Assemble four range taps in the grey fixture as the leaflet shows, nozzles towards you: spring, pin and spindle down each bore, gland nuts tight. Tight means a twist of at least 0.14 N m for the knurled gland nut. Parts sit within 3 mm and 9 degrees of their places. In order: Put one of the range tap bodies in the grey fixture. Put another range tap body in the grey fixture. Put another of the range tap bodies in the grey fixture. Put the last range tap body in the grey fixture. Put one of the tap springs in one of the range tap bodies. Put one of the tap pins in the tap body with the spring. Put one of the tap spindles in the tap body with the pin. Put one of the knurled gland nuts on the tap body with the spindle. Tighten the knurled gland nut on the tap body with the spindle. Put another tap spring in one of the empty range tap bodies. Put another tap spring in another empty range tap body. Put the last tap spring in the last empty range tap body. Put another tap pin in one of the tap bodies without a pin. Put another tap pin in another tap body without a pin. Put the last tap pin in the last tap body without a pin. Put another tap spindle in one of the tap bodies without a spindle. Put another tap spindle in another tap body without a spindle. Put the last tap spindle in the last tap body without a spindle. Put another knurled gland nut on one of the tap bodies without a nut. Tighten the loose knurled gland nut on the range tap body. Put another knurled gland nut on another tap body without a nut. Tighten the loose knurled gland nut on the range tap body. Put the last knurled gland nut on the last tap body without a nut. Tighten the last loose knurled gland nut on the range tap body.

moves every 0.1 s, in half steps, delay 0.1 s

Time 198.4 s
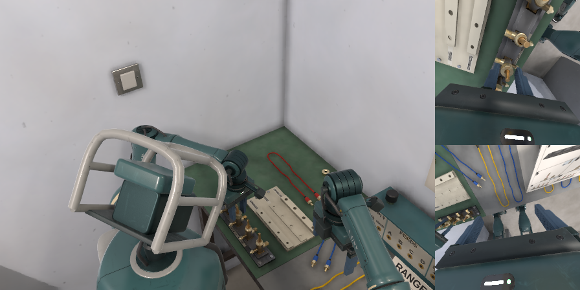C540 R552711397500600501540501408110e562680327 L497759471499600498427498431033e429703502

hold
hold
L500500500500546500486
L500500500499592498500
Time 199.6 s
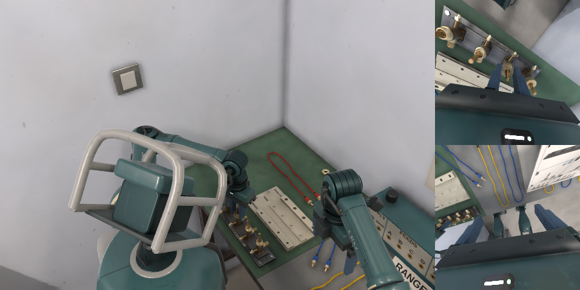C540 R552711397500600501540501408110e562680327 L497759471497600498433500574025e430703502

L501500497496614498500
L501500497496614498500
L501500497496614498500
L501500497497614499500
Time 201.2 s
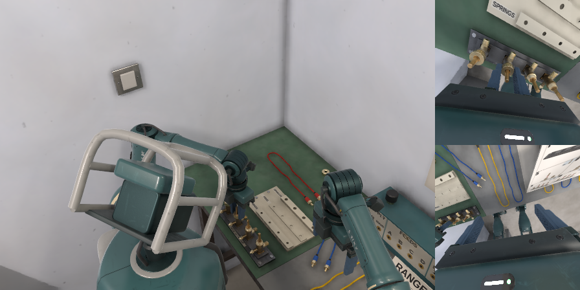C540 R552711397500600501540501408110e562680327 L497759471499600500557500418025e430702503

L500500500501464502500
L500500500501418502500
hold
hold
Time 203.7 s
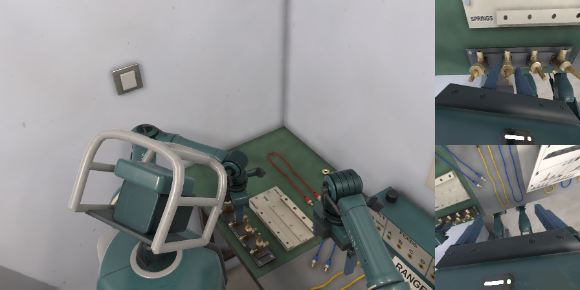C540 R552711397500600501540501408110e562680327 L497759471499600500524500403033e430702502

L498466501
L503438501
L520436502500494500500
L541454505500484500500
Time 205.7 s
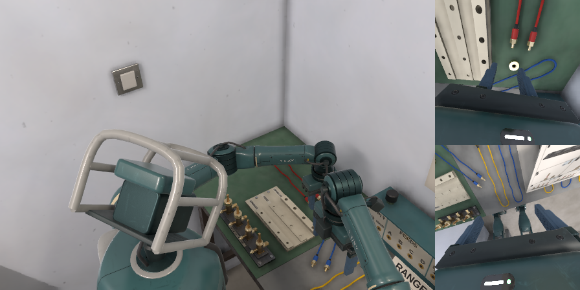C540 R552711397500600501540501408110e562680327 L564764480498600501593501537044e489712484

L515522505
L504510502501498497500
hold
L500500500
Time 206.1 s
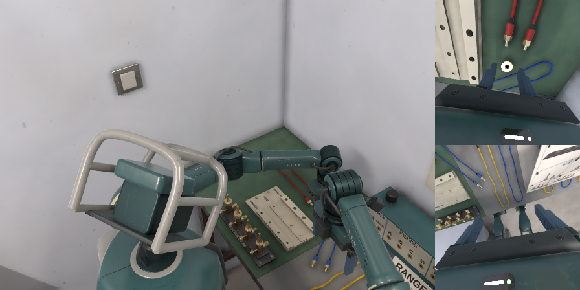C540 R552711397500600501540501408110e562680327 L567768480499600501591501542044e493713480

hold
L500510500
L498520501
L497524499
L499522498500502500500
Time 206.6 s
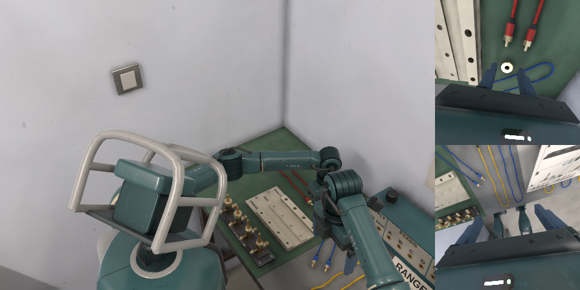C540 R552711397500600501540501408110e562680327 L567770480499600501591500542044e493713480

L500516500
L500510500
hold
L502502499
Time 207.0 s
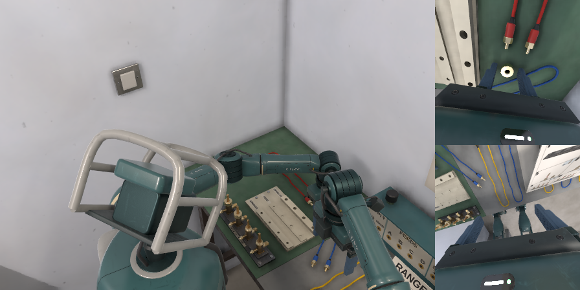C540 R552711397500600501540501408110e562680327 L567773480499600501591500541044e492715480

L500500500500500500470
L500500500
hold
hold
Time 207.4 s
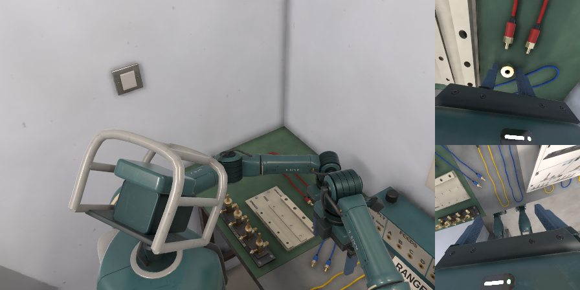C540 R552711397500600501540501408110e562680327 L567774480499600501591500541034e493715480

hold
hold
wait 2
L482474495500488500500
L461448487500474500500
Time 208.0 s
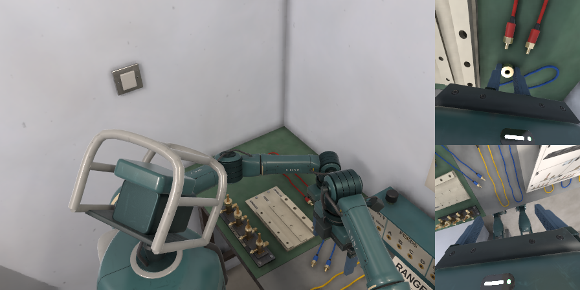C540 R552711397500600501540501408110e562680327 L567774480499600501591500541025e493715480

L438438480500456500500
L422446473498440501500
L421454472498430501500
L424462472498426501500
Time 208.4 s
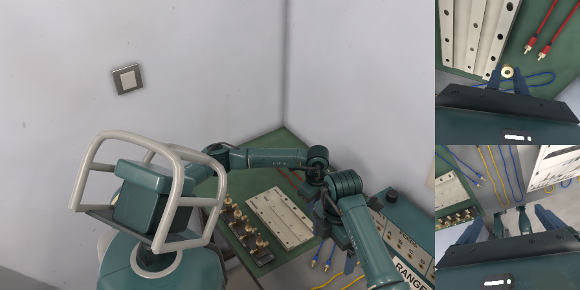C540 R552711397500600501540501408110e562680327 L556763476500600501575500566025e482714489

L427466475498426501500
L430468475498428501500
L431468477500428500500
L431470477500428500500e453486523
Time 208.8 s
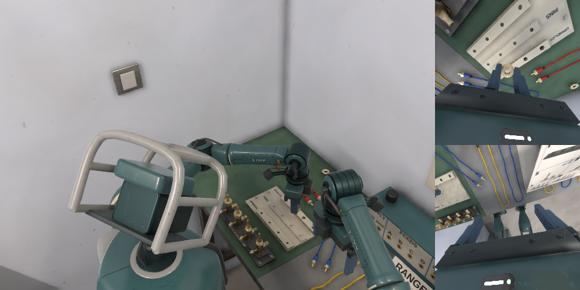C540 R552711397500600501540501408110e562680327 L541755470500600500533500595025e471714495

L431472477498426501500e456480520
L430472475498426501500e457484518
L425472474498426501500e457484515
L421472472498430501500e452470518
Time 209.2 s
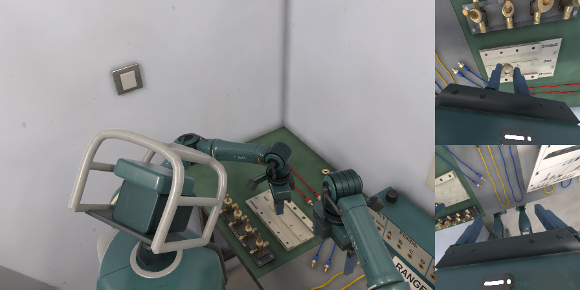C540 R552711397500600501540501408110e562680327 L527749465501600500481500598025e461711499

L416476472500434500500e449468516
L415482470499442503500
L434498478499462503500
L458514486498480501500
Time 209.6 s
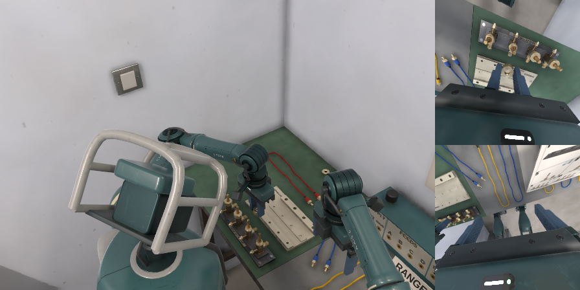C540 R552711397500600501540501408110e562680327 L510744459501600500439500579025e450706502

L480514494498492501500
hold
hold
hold
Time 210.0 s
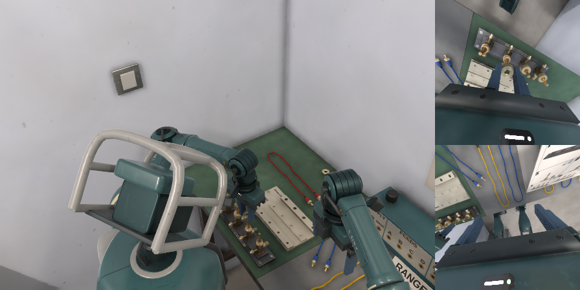C540 R552711397500600501540501408110e562680327 L505746458500600500432500573025e446706503

L502502499
L501508497502500499500
L501512497
L499512498
L500510500
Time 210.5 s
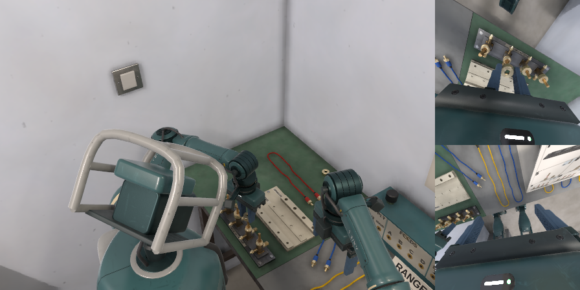C540 R552711397500600501540501408110e562680327 L505747457500600500432500573025e446706502

L500512500
L500512500
L500512500
L501510502
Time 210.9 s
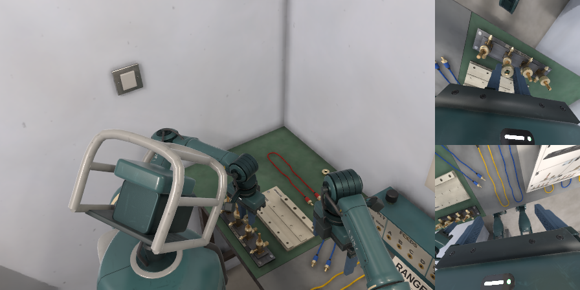C540 R552711397500600501540501408110e562680327 L505750457500600500432500573025e446707502

L500510500
L500512500
L499512498
L500512500
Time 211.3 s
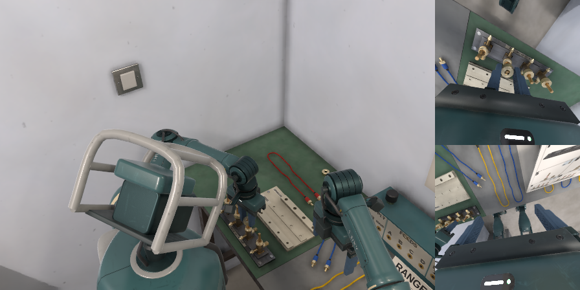C540 R552711397500600501540501408110e562680327 L505752457500600500432500573025e445708502

L500510500
L500512500
L500512500
L500512500
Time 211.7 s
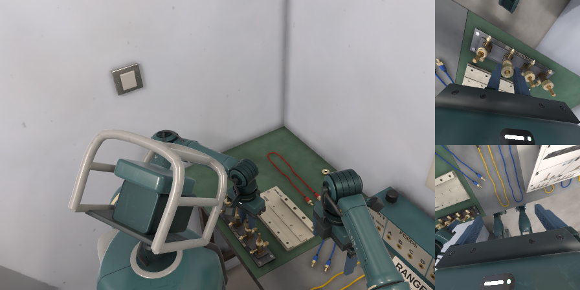C540 R552711397500600501540501408110e562680327 L505755457500600500432500573025e445709502

L500510500
L500512500
L500512500
L500512500
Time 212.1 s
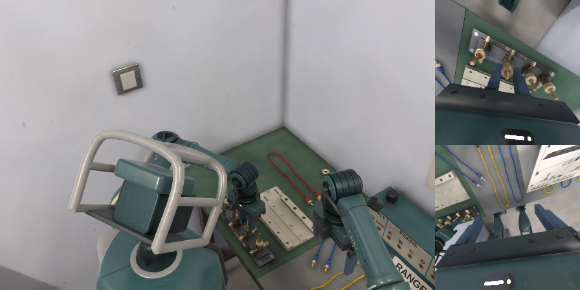C540 R552711397500600501540501408110e562680327 L505757457500600500432500573025e444710502

L500510500
L500500500
hold
hold
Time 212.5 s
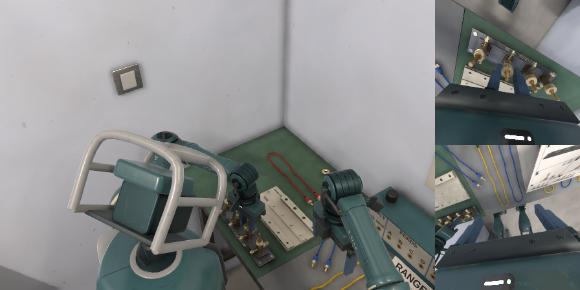C540 R552711397500600501540501408110e562680327 L505758457501600501432500573025e444710502

hold
hold
hold
L499500498500544500500
L499500498501586502500
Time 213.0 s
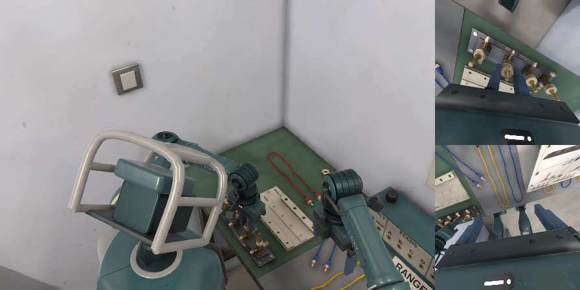C540 R552711397500600501540501408110e562680327 L505758457500600501433500575025e444710502

L500500500501608502500
L500500500501608502500
L500500500501608502500
L500500500501608502500
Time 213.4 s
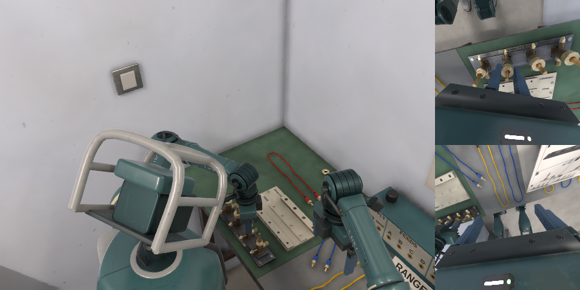C540 R552711397500600501540501408110e562680327 L504758457500600501504499600025e444709502

L502500499501610502500
L500500500501610502500
L500500500498610501500
L500500500498608501500e498488501
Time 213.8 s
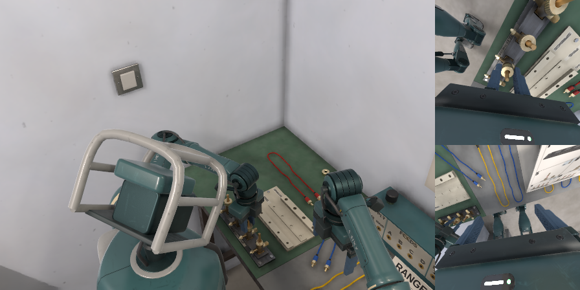C540 R552711397500600501540501408110e562680327 L504758457500600502574498567025e445709502

L501500497501608502500
L501500497501610502500
L499500498501610502500
L499500498498608501500
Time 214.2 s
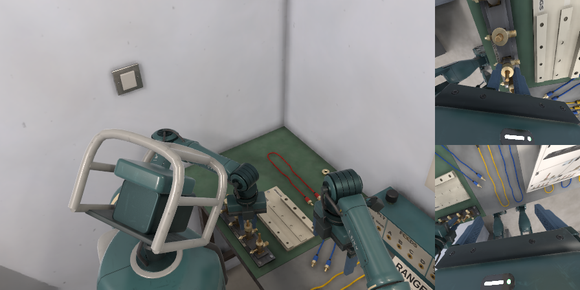C540 R552711397500600501540501408110e562680327 L504758457501600503600500495025e445707502

L499500498498608501500
L500500500499608503500
L500500500501610502500
L499500498501610502500
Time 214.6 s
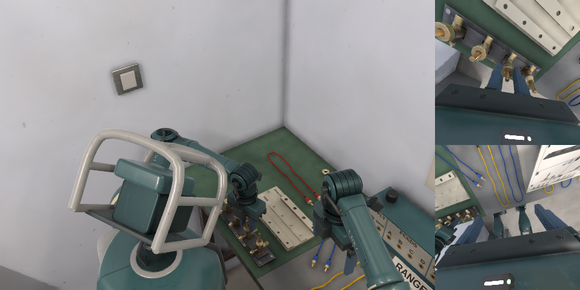C540 R552711397500600501540501408110e562680327 L504758458501600502567500426025e444707502

L499500498501608502500e499492503
L499500498501608502500
L500500500501610502500
L500500500499602503500
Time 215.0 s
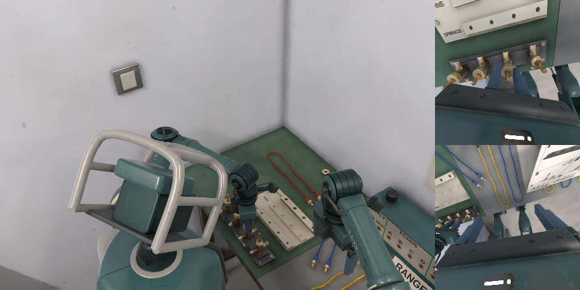C540 R552711397500600501540501408110e562680327 L504758458502600502495502400025e445706503

L500500500498566501500
hold
L499500498500504500500
hold
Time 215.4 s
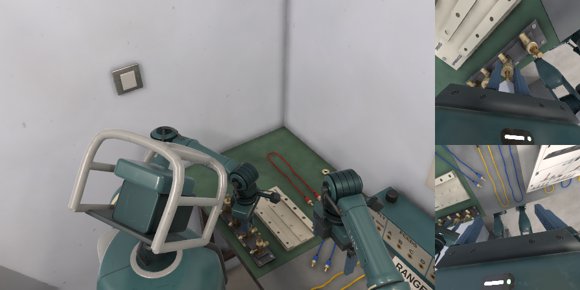C540 R552711397500600501540501408110e562680327 L505758458502600501457502410025e444706503

L499500498500492500515
L500500500499454498508
L500500500499414498500
L501500502497392499500
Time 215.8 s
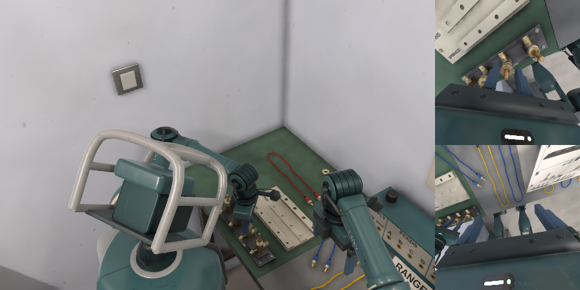C540 R552711397500600501540501408110e562680327 L504758458502600501478502402033e444706503

L501500502497388499500e500498500
L500500500499386498500
L500500500499386498500
L500500500499388498500
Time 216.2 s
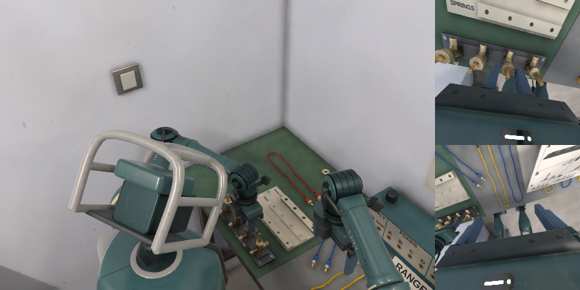C540 R552711397500600501540501408110e562680327 L504758458502600502555501417033e444706503

L500500500499386498500
L500500500499388498500
L500500500499386498500
L501500502497388499500
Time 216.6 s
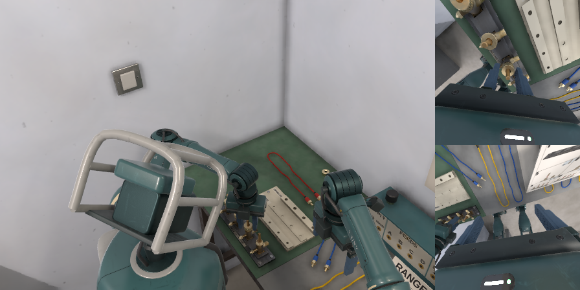C540 R552711397500600501540501408110e562680327 L504758457501600502599499483033e444707502

L500502500497388499500e502498499
L500502500499388498500
L500500500499388498500
L500500500499386498500
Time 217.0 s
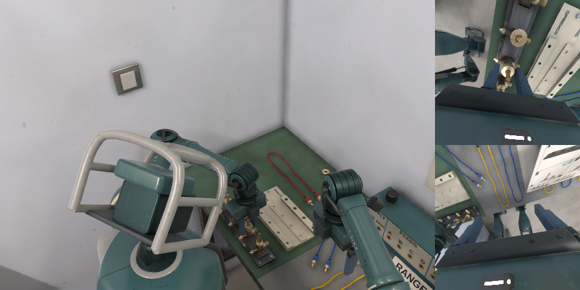C540 R552711397500600501540501408110e562680327 L504758457500600502580499561033e444708502

L501500502500386500500
L502500499500388500500
L500500500499388498500
L500500500499386498500
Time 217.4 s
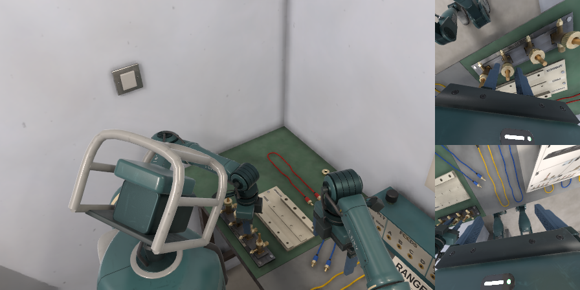C540 R552711397500600501540501408110e562680327 L505758457500600501510499599033e445709502

L500500500499386498500
L500500500499388498500e500500500
L500500500499388498500
L500500500499388498500
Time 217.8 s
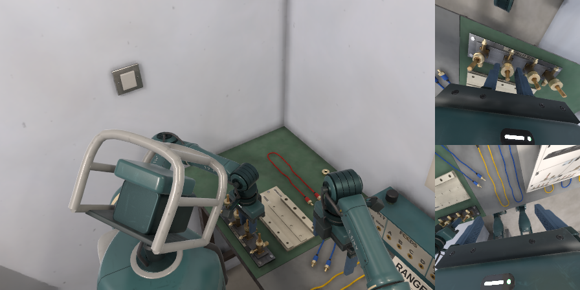C540 R552711397500600501540501408110e562680327 L505758458501600501434500575033e444710502

L500500500499388498500
L500500500499386498500
L500500500497386499500
L500500500497386499500
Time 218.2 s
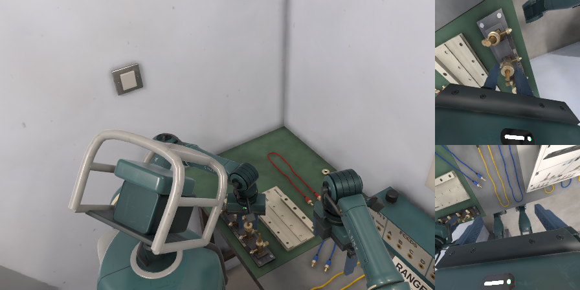C540 R552711397500600501540501408110e562680327 L505758458501600500400501504033e444711502

L500500500500394500500e503498501
L500500500500434500500
L500500500500474500500
L500500500
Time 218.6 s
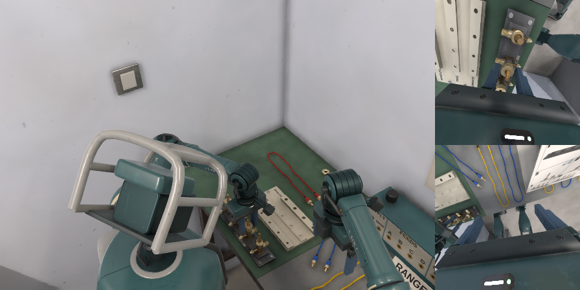C540 R552711397500600501540501408110e562680327 L505758458502600500416502446033e444712501

hold
L500500500500508500481
L500500500500546500500
L500500500501586502500
